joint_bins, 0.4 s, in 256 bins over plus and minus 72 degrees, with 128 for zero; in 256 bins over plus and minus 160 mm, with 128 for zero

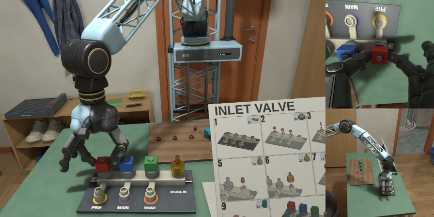R joints 8 61 -22 66 21 56 57, 867 -294 90, 1 -5 -100, 4 -100 5, 31, tips 0 -29 175, 30 94 176, 0 26 178, -30 94 176. Torso joints 555. Base. Camera 1335 -63 458, -90 -10 -42, -9 99 -6

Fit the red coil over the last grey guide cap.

128 128 128 128 128 128 128 64 128 124 128 128 128 128 128 131 128 128 129 128 128 128 128 128
